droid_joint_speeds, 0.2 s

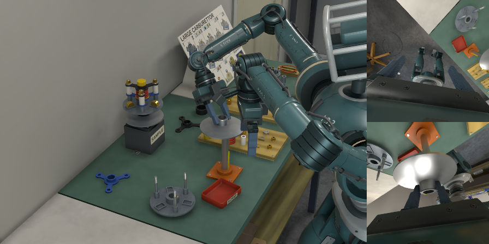R joints -36 122 22 101 -27 79 -110, 362 -284 229, -34 54 -77, -85 -52 0, 38. L joints 133 32 -95 107 130 -97 75, 340 93 393, 0 0 -100, 0 -100 0, 110. Torso joints 431. Base. Camera 566 1320 1198, -4 -85 -52, -100 6 -2

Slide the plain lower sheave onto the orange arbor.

[-0.50, 0.46, 0.40, -0.29, -0.13, 0.59, -0.94, 1.00, 0.00, 0.00, 0.00, 0.00, 0.00, 0.00, 0.00, 0.00, 0.000, 0.000, 0.000, 0.00]
